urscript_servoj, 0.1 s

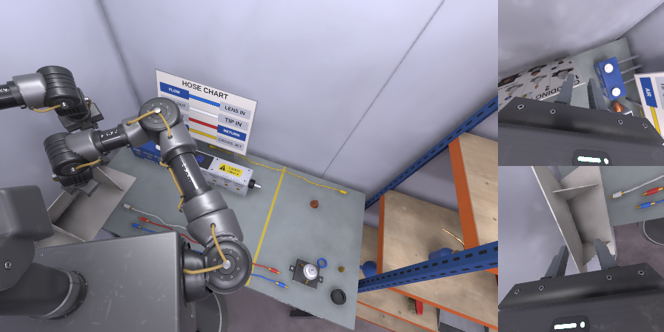R joints 100 -14 -93 100 -69 -17 58, 431 182 302, 30 37 -88, -51 -72 -48, 50. L joints 114 12 -111 88 -80 -1 12, 635 163 361, 37 20 -91, 48 -88 0, 27. Torso joints 888. Base. Camera -24 -244 1063, 52 -17 -84, -17 -98 9
servoj([1.7446, -0.2375, -1.6305, 1.7383, -1.2089, -0.2891, 1.0163]) # right
rq_move(140) # right
servoj([1.9840, 0.2024, -1.9422, 1.5282, -1.4013, -0.0090, 0.2130]) # left
rq_move(193) # left
set_torso([0.888])
set_base([0.000, 0.000, 0.0000])

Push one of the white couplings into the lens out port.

servoj([1.8076, -0.2355, -1.7468, 1.9157, -1.2367, -0.3003, 1.3592]) # right
servoj([1.9885, 0.1253, -2.0439, 1.5698, -1.3223, 0.0119, 0.3758]) # left
set_base([0.000, 0.000, 0.0005])
